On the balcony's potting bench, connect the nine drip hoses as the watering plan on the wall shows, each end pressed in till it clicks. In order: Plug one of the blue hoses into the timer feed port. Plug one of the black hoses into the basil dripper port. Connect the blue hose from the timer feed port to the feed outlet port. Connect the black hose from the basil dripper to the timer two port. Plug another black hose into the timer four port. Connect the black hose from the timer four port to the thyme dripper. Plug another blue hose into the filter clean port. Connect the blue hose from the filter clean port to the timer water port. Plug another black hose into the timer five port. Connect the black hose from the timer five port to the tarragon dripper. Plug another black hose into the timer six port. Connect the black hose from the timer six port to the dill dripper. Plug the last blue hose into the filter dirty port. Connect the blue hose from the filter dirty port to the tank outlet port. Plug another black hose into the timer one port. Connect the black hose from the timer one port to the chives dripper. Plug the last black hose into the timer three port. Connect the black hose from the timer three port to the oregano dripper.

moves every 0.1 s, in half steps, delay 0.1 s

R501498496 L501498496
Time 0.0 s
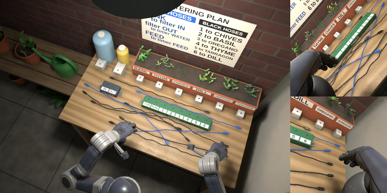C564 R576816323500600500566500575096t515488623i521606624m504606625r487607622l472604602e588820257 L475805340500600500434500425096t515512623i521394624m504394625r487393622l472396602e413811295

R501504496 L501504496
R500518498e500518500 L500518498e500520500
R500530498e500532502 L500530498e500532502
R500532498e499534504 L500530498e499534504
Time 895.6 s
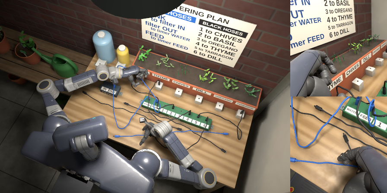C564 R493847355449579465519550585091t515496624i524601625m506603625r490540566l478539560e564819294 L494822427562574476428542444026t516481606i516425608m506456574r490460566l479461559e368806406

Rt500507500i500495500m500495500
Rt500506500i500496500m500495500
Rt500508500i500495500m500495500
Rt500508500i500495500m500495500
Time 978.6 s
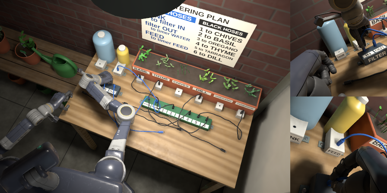C564 R435857445502600503567497574000t515540624i524551625m506556626r490542558l478541552e473802368 L388847408540587528465542416026t517482607i516425608m507456574r490460566l478461559e299827322

R500492498t500504499r500499501l500500501
hold
R501494496t500504499m500497498
Rr500500501l501499501
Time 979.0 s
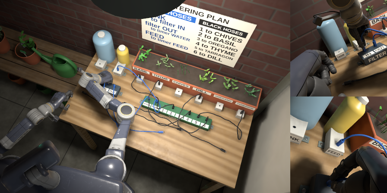C564 R435856445502600502567497574000t515540624i523551625m506556626r490541559l478541553e473802368 L388846408540587528465542416026t517482607i516425608m507456574r490460566l478461559e299827322

hold
Rt500503499i500499499r500500501 Lt500496500i500504500
R500498498t500499500i500503500m500500499r500500502l500500502 Lt500495500i500505500
Rt500492501i501510501m500506500r500498503
R500500498t500488500i502514501m500510500r500498504 Li500502500
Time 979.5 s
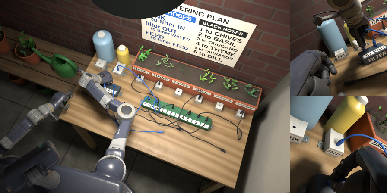C564 R435856445502600502567497574000t515539624i523552625m506557625r490541560l479540554e473802368 L388846408540587528465542416022t517479607i517428608m507456574r490460566l478461559e299827322

Rt500489500i500512500l500500502
Rr500500502 Lt500502499i500502499m500500499
R501496496r500500502l500500502 L502496498t500500499i500503499m500500497r500500498l501500498
R501476496e499482504 L502470498i500501500m499500500r500500501l501500500
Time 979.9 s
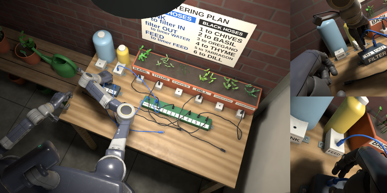C564 R435856445502600502567497574023t515528624i524566625m506566625r490539564l478540557e472802368 L388846408540587528465542416019t517477606i517430607m507456574r490460566l478461559e299827322

R501452494r500501501l500500501 L501444496t500498500i500501500m500500499r500500499l500500499
R496434483l501499502 L501436496t500499501i499498501m500500502r500500501l500500502
R490428472502500502500 L503446496i500498501l500500501
R486430459505500507500 L503468496e494476515
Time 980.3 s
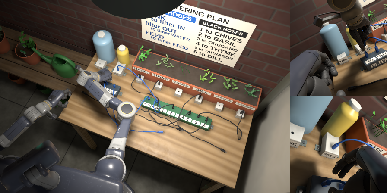C564 R434847444502600502567497574025t515527624i524566625m506567625r490540566l478540559e474797369 L388837408540588528465542416017t517476606i517431607m506456573r490460565l479461558e298822325

R484438447510498514500 L502488498
R482454443515498521500e553498486
R484468443518498525500
R486474445518496525500 L500500498
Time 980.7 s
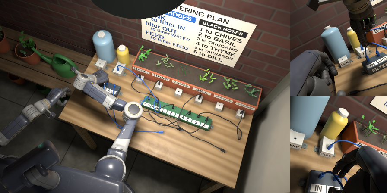C564 R430834434492599510567498574025t515527624i524566625m506567625r490540566l479539560e483795367 L388833408540587528465542416018t516476607i517430608m506456574r490460566l479461559e297819327

R485478449516496525500
R488482460515498521500
R490486470510498514500
R495494483505498507500
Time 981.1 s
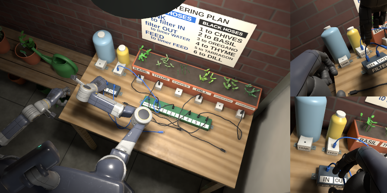C564 R427829423474594523565500576025t515527624i524566625m506567625r490540566l479539560e493800363 L388833408540587528465542416018t516476607i517430608m506456574r490460566l479461559e297819327

hold
R500500498
hold
Ri500501500
Rt500496501i500506502m500496498
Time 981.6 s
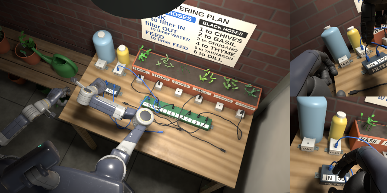C564 R426828422471593524565500576025t515527624i524566625m506567625r490540566l479539560e494801362 L388833408540587528465542416018t516476607i517430608m506456574r490460566l479461559e297820327

Rt500484502i498519503m499484486
Rt500471501i495530500m499477467
Rt500467498i493531497m500484461
Rt500476497i493520496m501494470
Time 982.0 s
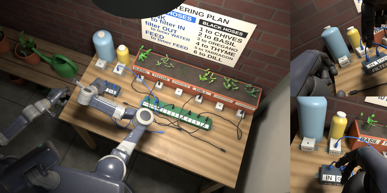C564 R426828422471593524565500576055t515500626i519596626m505544593r490540566l479539560e494801362 L388833408540587528465542416018t516476607i517430608m506456574r490460566l479461559e297820327

Rm501498484
Rm500498493
Rm500500495
Rm500501496
